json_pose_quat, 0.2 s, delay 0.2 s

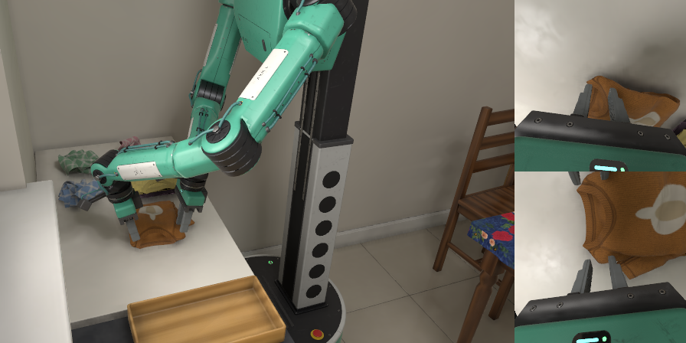R 393 166 826, 21 -1 -98, 0 -100 1, 27. L 524 158 821, -22 2 -98, 0 -100 -1, 28. Base. Camera 680 1265 1633, -36 -79 -49, -92 38 7
{"right": {"position": [0.393, 0.166, 0.826], "rotation": [0.005, 0.994, 0.003, 0.105], "gripper": 0.027}, "left": {"position": [0.524, 0.158, 0.821], "rotation": [0.008, -0.994, 0.000, 0.108], "gripper": 0.028}, "base": [0.000, 0.000, 0.000]}

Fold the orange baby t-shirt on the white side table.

{"right": {"position": [0.393, 0.164, 0.826]}, "left": {"position": [0.524, 0.155, 0.821]}}
